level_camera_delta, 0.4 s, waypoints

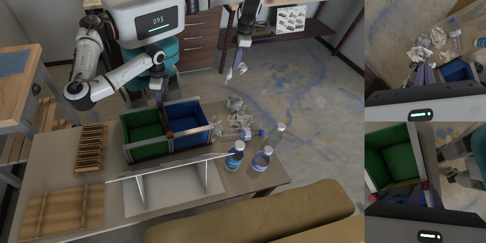R -100 697 666, -1 100 0, 9 0 100, 25. L 253 578 785, -1 100 0, -9 0 -100, 2. Base. Camera 1616, 1 79 62, 100 -1 0

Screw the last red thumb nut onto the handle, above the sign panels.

R500500500500521500475 L500500500500500500498 B500500500
